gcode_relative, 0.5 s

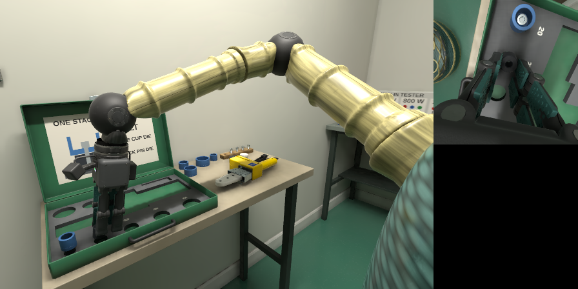R 653 29 852, 6 18 -98, 97 -25 1, 23. Base. Camera 202 214 1142, 59 -76 -28, -79 -61 -2

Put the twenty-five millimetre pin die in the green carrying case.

G91 G1 X-0.1 Y-1.7 Z-9.8 A-0.2 B0.2 C-0.1 S0.3
